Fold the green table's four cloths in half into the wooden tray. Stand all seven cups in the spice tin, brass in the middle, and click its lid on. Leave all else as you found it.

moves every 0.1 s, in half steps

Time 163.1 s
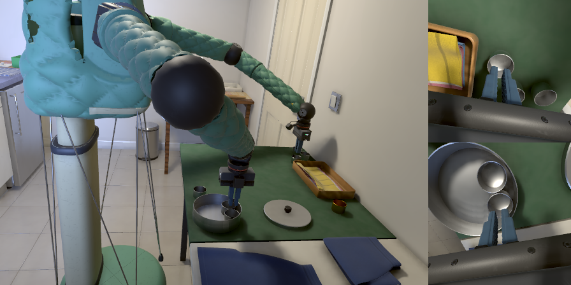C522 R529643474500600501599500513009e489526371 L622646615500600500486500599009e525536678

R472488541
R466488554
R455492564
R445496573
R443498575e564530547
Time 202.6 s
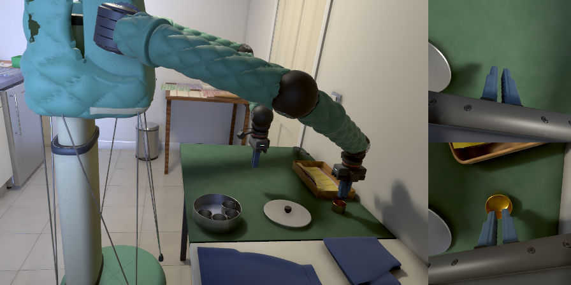C522 R638646508500600500599500514010e548535435 L557636543500600500486500599008e536534656

L563496586
L563498586
L561498583
L563496586
L561496585
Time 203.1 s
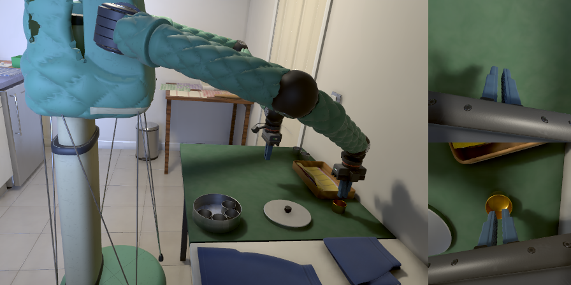C522 R638646508500600500599500514010e548535435 L574636564500600500486500599008e530531671

L558498587
L560500589
L557500585
L558498587
L558500587
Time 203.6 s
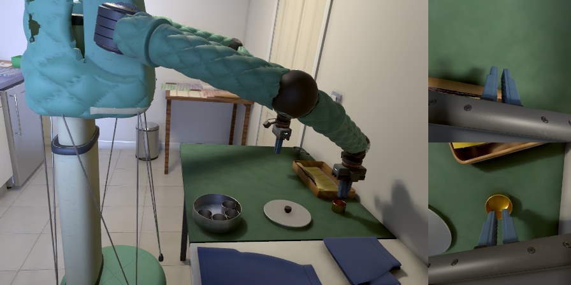C522 R638646508500600500599500514010e548535435 L590637587500600500486500599008e524530682

L560500587e490504515
L561502583e495506505
L563502582500500498500e500510498
L565502582
L568504580
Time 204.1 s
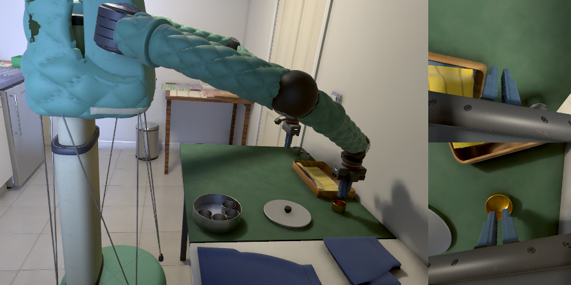C522 R638646508500600500599500514010e548535435 L607638608500600500486500599008e521529687

L572504577
L577506573
L578506565
L580508560
L574514549
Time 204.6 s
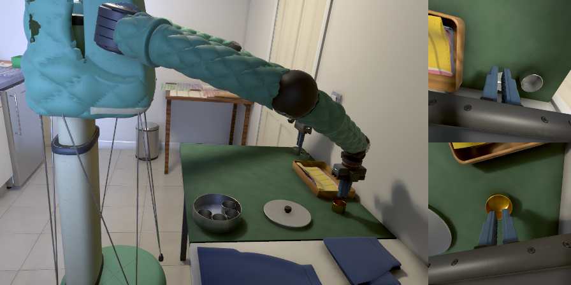C522 R638646508500600500599500514010e548535434 L627641625500600500486500599008e523533682

L559520537
L543520522
L528518514
L511510506
hold
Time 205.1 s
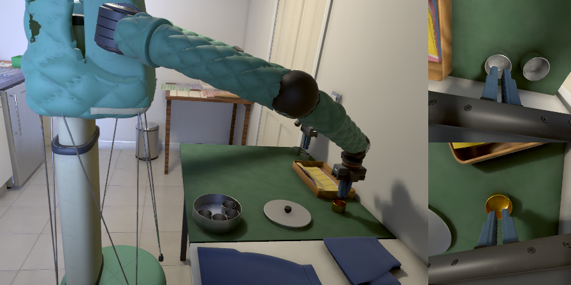C522 R638646508500600500599500514010e548535434 L636646630500600500486500599008e527539674

L498496500
L498496500
L498498500
L502506500
L504514499
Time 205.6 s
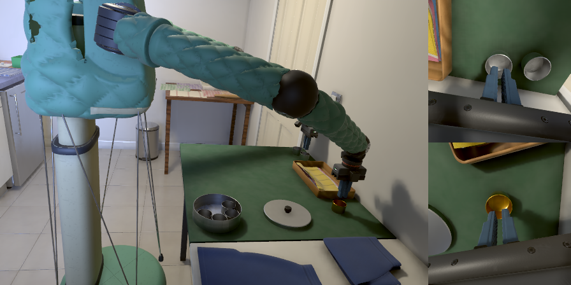C522 R638646508500600500599500514010e548535434 L637647630500600500486500599008e527540673

L504524499
L502532500
L500534502
L498530502
L498522502
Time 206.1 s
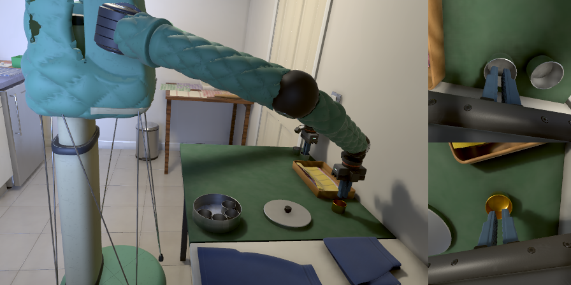C522 R638646508500600500599500514010e548535434 L638655630500600500486500599008e528545669

L496516501500500500508
L496506501
hold
L498496502
L498496502500500500506
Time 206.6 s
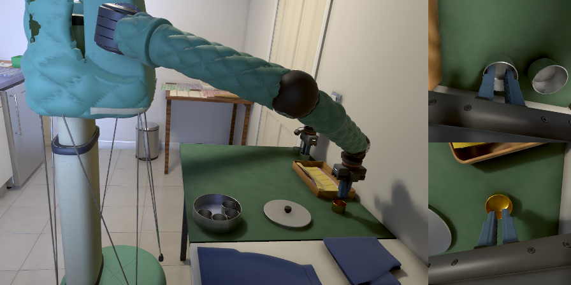C522 R638646508500600500599500514010e548535434 L638657630500600500486500599021e528547668

hold
L498496502500500498510
hold
hold
hold
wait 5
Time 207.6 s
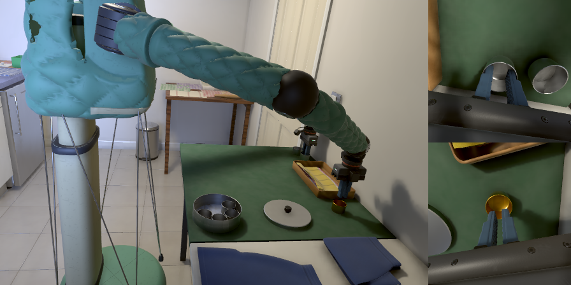C522 R638646508500600500599500514010e548535434 L638657630501600500486500599023e528547668

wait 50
L498482502
L496466501500500502500
L492446501
L482436496
L462430487e495464523
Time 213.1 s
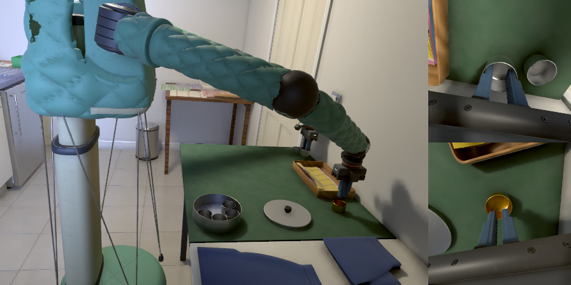C522 R638646508500600500599500514010e548535434 L637649629500600500486500599023e527541673

L437436475e489462535
L418454462e485472534
L414472454e486486526
L415486446
L417490442
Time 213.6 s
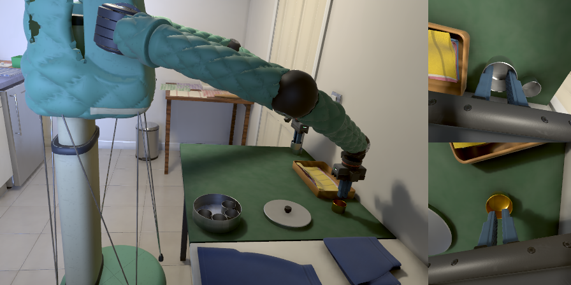C522 R638646508500600500599500514010e548535434 L618639619500600500486500599023e521531686

L420490434
L424492435
L423492429
L425492429
L425494427
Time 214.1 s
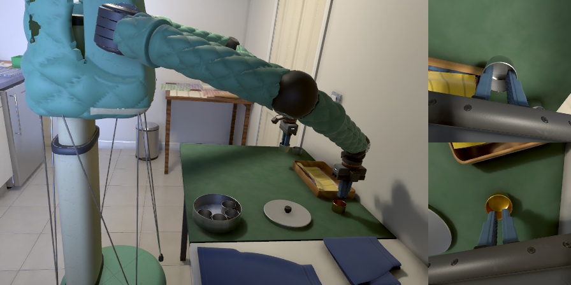C522 R638646508500600500599500514010e548535434 L599637602500600500486500599023e520529688

L428494425e518504472
L431494428
L432494426
L432496426
L432494424
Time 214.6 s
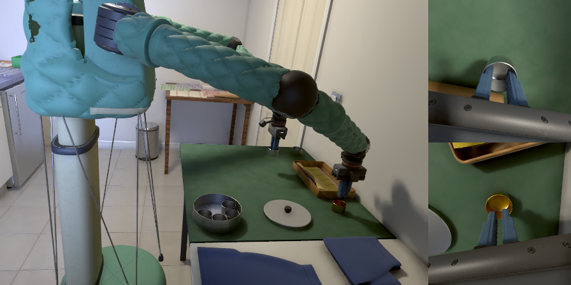C522 R638646508500600500599500514010e548535435 L581636583500600500486500599023e523528683

L430496424
L434496426
L434496426
L430498426
L432498426e526516445
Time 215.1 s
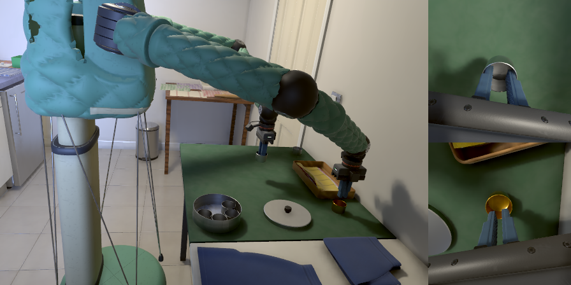C522 R638646508500600500599500514010e548535435 L564636563500600500486500599023e529531674

L434498426
L432498424
L432500422
R498496502 L434500422
L436500422
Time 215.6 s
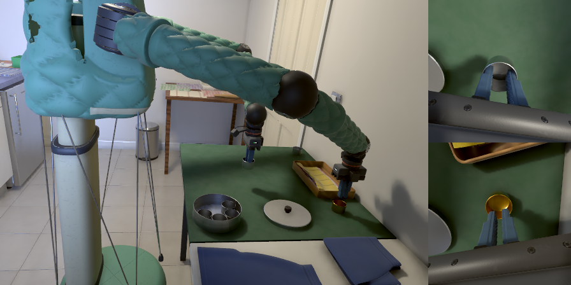C522 R638646507500600500599500514010e548535435 L547636542500600500486500599023e535535659

L436502422
L436500420
L440500423
L438502421
L441504419
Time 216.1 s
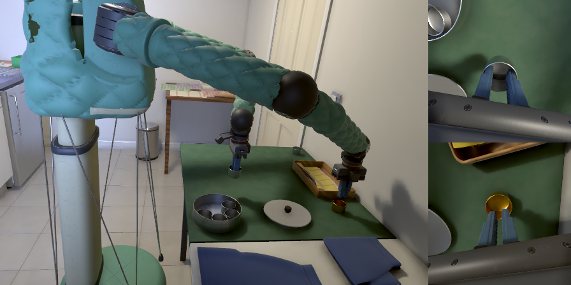C522 R638646507500600500599500514010e548535435 L532637522500600500486500599023e539541641

L441504415
L445504418
L447506420
L456508425
L466510439
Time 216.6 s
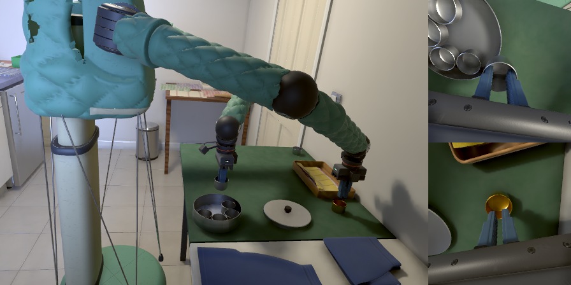C522 R638646507500600500599500514010e548535435 L519640500500600500486500599023e540548619

L472510452
L480506467
L488502484
L495498495
hold
hold
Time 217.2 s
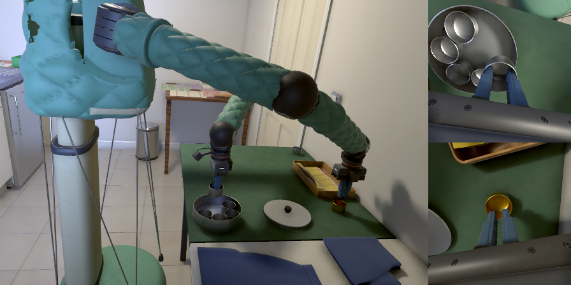C522 R638646508500600500599500514010e548535435 L515642493500600500486500599023e540551610

hold
hold
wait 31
L498502502
L497508504
L497512504
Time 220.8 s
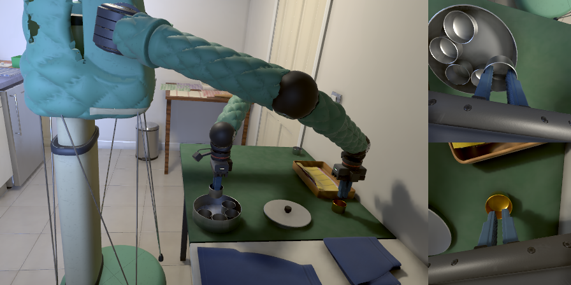C522 R638646508500600500599500514010e548535435 L515643493500600500486500599023e540552610

L498516502
L498520502
L498522502500502498500
L498524502
L498526502
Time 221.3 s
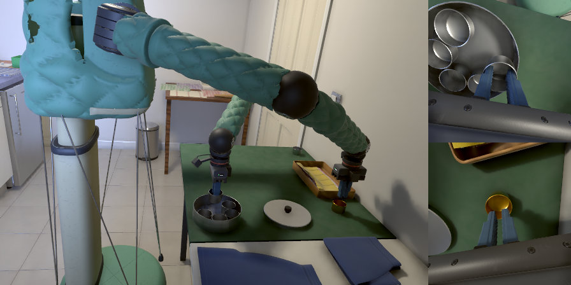C522 R638646508500600500599500514010e548535435 L515649493500600500487500599023e539554609

L498526502
L497526504
L497522504
L499516504
L498512502
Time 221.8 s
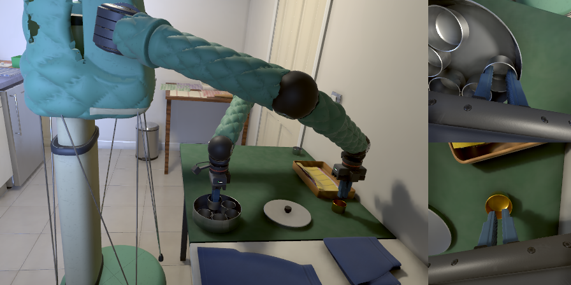C522 R638646508500600500599500514010e548535435 L515655493500600500487500599023e537558609

L498508502
hold
hold
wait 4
L498498502500500500494
hold
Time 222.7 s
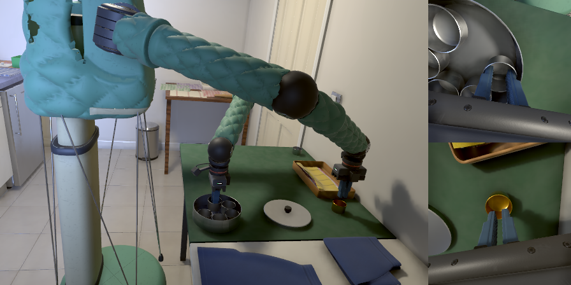C522 R638646508500600500599500514010e548535435 L515656493500600500487500599023e537559609

hold
hold
L498496502500500500493
hold
hold
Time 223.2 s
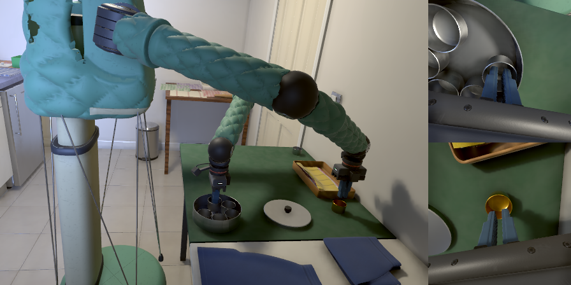C522 R638646508500600500599500514010e548535435 L515656493500600500487500599009e537559609

L498492502
L498484500
L498468500
L498456502
L498450502
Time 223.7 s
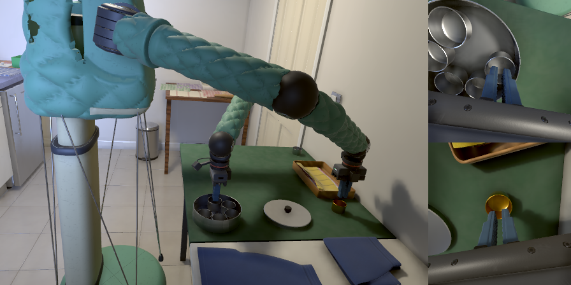C522 R638646507500600500599500514010e548535435 L515651493500600500487500599009e538556610

L496452501
L498460502
L498472502
L498486502
hold
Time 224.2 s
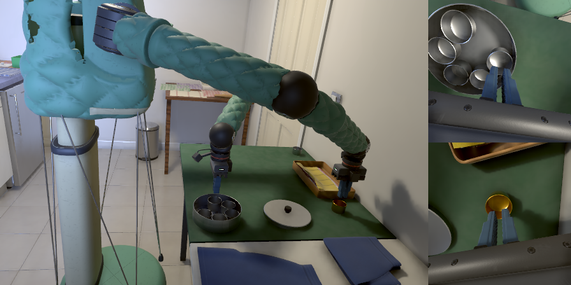C522 R638646507500600500599500514010e548535435 L515643493500600500487500599009e540551611

hold
hold
L504494513
L514490528500498500500
L524488546
L532486559
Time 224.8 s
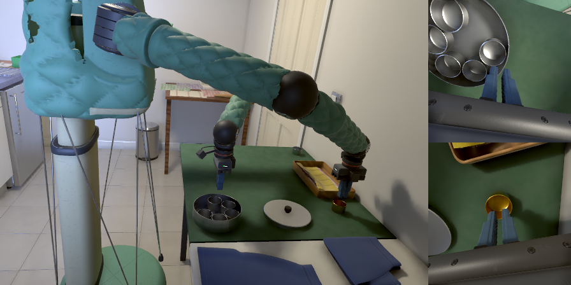C522 R638646508500600500599500514010e548535435 L519642500500600500486500599009e540550616

L542484575
L551484584
L552486588
L554488592
L552490590
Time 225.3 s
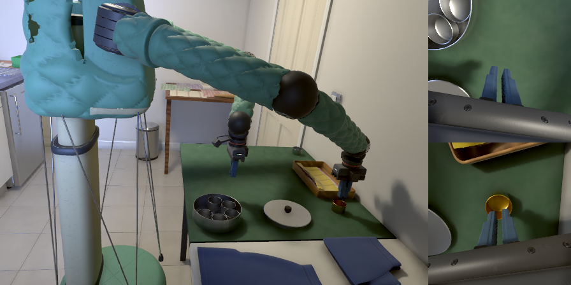C522 R638646508500600500599500514010e548535435 L532639521500600500486500599009e539542638

L552492588
L556492591
L554492590
L552492588
L554492588
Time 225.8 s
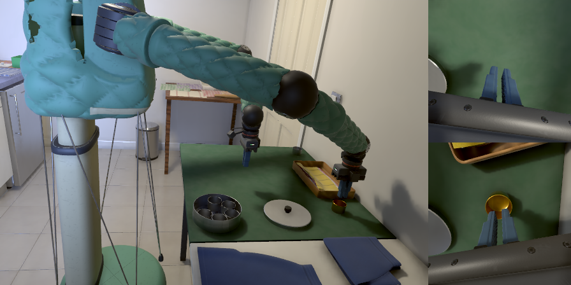C522 R638646508500600500599500514010e548535435 L547637544500600500486500599009e534536659

L554494588
L556494589
L556496589e476484553
L558496589e477482549
L556496589
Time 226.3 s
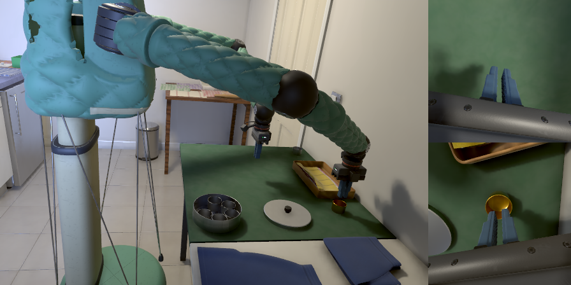C522 R638646508500600500599500514010e548535435 L561637565500600500486500599009e528530676

L557496587
L556496589
L554496588
L556498591
L552498588
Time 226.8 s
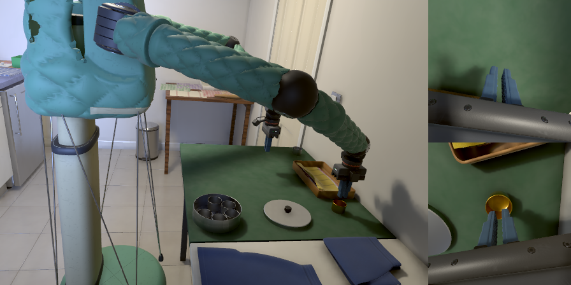C522 R638646508500600500599500514010e548535435 L577637590500600500486500599009e520528688

L554498590
L552500590
L554500590e490502513
L556500591
L558500587
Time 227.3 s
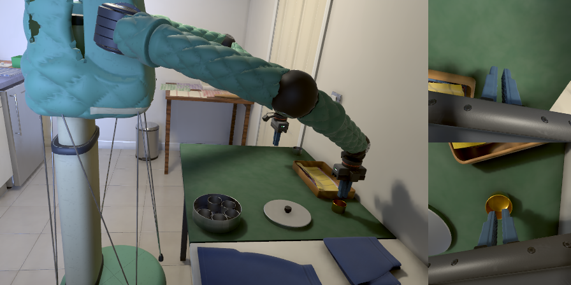C522 R638646508500600500599500514010e548535435 L592637613500600500486500599009e514526696

L557502587
L561502585
L563504582
L568504578
L571506573
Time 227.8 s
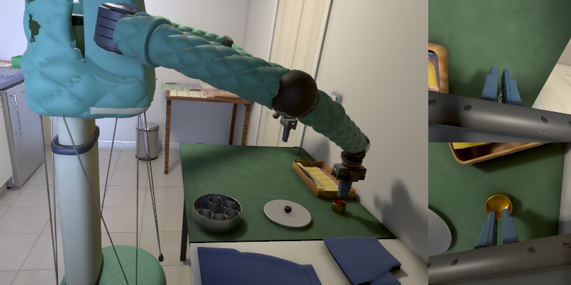C522 R638646508500600500599500514010e548535435 L609639634499600500486500599009e512528698

L575508567
L578510561e536530446
L572514548
L564518535
L545522523
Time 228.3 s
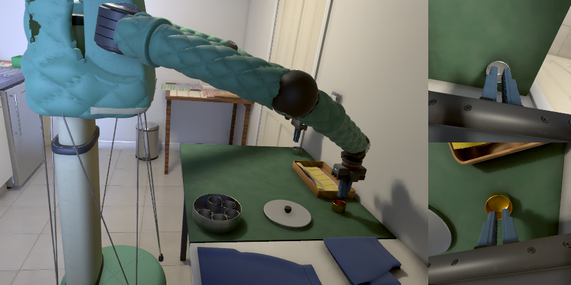C522 R638646508500600500599500514010e548535435 L627643646499600500486500599009e518533689

L528518514
L511510506
L502502502
hold
hold
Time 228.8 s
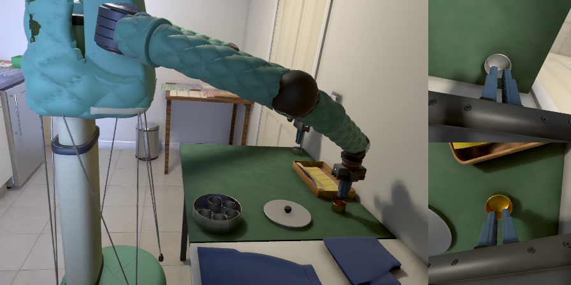C522 R638646508500600500599500514010e548535434 L631646648500600500486500599009e520536686

hold
hold
hold
L496496497
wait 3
L500504502
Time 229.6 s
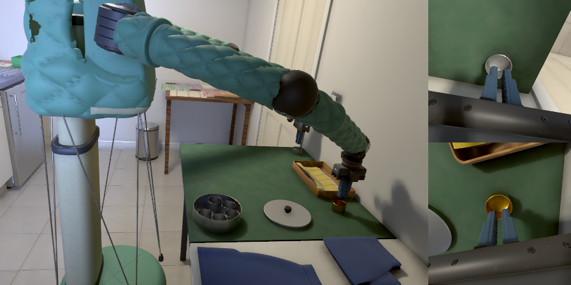C522 R638646508500600500599500514010e548535434 L631646648500600500486500599009e520536686

L504514501
L504526501
L502532498
L500534500
L498530500
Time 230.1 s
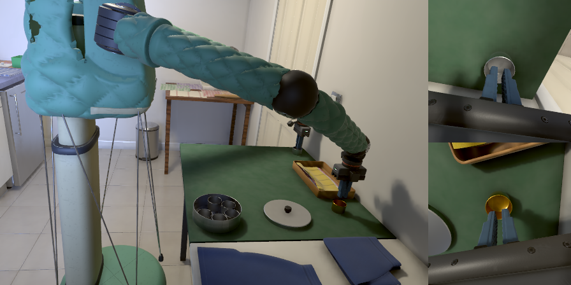C522 R638646508500600500599500514010e548535435 L632653648500600500486500599009e522541682

L498522502
L498514500500500498507
hold
L496500501
hold
